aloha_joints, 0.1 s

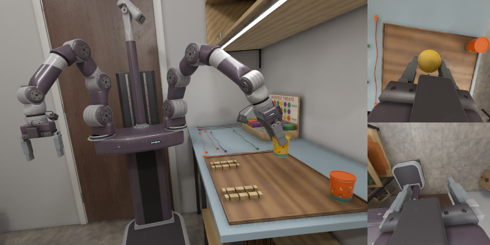R joints 35 -13 32 117 0 44 -35, 275 -341 129, 0 0 -100, 0 -100 0, 94. L joints 31 18 29 78 -28 41 67, 447 502 131, 8 40 -91, 98 -18 0, 54. Torso joints 609. Base. Camera 1031 80 347, -97 15 -20, 17 98 -8
[0.544, 0.321, 0.507, 1.362, -0.482, 0.717, 1.175, 0.58, 0.617, -0.219, 0.558, 2.043, -0.001, 0.760, -0.617, 1.00, 0.609, 0.000, 0.000, 0.000]

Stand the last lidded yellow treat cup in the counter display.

[0.626, 0.244, 0.539, 1.439, -0.499, 0.689, 1.194, 0.56, 0.618, -0.219, 0.558, 2.044, 0.000, 0.760, -0.618, 1.00, 0.609, 0.000, 0.000, 0.000]
